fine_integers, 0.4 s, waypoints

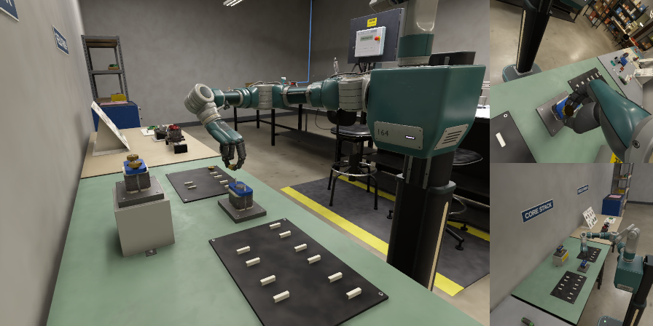R 450 -273 128, -1 -1 -100, -45 89 0, 19, tips 15 29 124, 23 64 125, 6 62 125, -10 43 56, -22 42 51. Base. Camera 780 460 390, -43 -85 -31, -89 46 -3
45039,-27260,12788,7234,-30468,57,1938,1509,2855,12443,2313,6368,12539,564,6218,12529,-1029,4312,5601,-2197,4180,5086,0,0,0

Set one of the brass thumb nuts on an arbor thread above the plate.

45099,-21705,12515,15056,-27488,57,391,1532,3792,12232,2248,5950,12434,564,5715,12329,-1065,4276,5577,-2131,4097,5136,-3,7,0
